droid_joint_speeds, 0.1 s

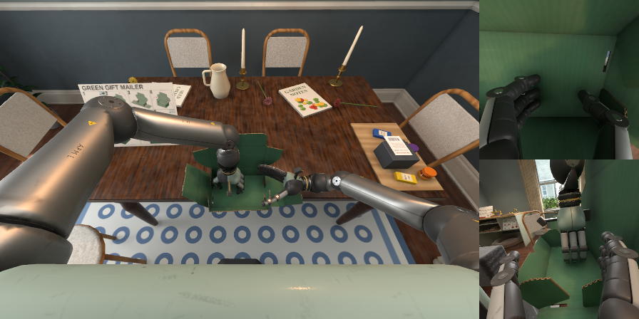R joints 35 47 -73 77 -27 60 116, 447 -93 862, -4 100 0, 100 4 -5, 126, tips 0 -76 145, 23 74 147, 0 74 147, -23 74 147. L joints 81 11 -117 86 -63 -7 75, 480 44 782, 0 3 -100, 1 100 3, 60, tips 0 40 145, 23 -37 146, 0 -38 147, -23 -37 147. Torso joints 779. Base. Head 0 55. Camera 124 -1 1498, 57 0 -82, 0 -100 0

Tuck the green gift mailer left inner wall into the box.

[0.03, -0.06, -0.17, -0.12, 0.19, 0.10, -0.51, 0.00, 0.000, 0.000, 0.000, 0.000, 0.000, 0.000, 0.000, 0.000, 0.000, 0.000, 0.000, 0.000, 0.00, 0.00, 0.00, 0.00, 0.00, 0.00, 0.00, 0.45, 0.000, 0.000, 0.000, 0.000, 0.000, 0.000, 0.000, 0.000, 0.000, 0.000, 0.000, 0.000, 0.000, 0.000, 0.000, 0.00, 0.00, 0.00]
